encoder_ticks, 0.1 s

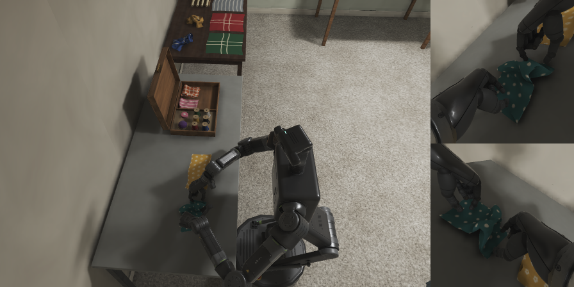R joints 36 27 -47 109 30 -72 47, 468 -45 828, -6 27 -96, 98 21 0, 24, tips 15 19 125, 15 74 125, 6 44 74, -10 41 66, -21 39 60. L joints 56 41 -70 102 53 -54 33, 485 89 824, -9 -15 -98, -86 50 0, 6, tips 15 -32 124, 15 -61 125, 6 -44 74, -10 -40 66, -21 -39 60. Torso joints 290. Base. Camera 286 742 2336, 6 -62 -78, -100 -7 -2
2452,2357,1512,3285,2387,1232,2580,24,15,19,125,15,74,125,6,44,74,-10,41,66,-21,39,60,2688,2516,1250,3212,2651,1439,2421,6,15,-32,124,15,-61,125,6,-44,74,-10,-40,66,-21,-39,60,290,0,0,2048

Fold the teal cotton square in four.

2448,2354,1510,3279,2379,1238,2583,25,15,20,125,15,74,125,6,44,74,-10,41,65,-21,39,59,2687,2516,1250,3209,2651,1441,2419,5,15,-32,125,16,-62,126,6,-43,74,-10,-41,66,-21,-39,59,290,0,0,2048
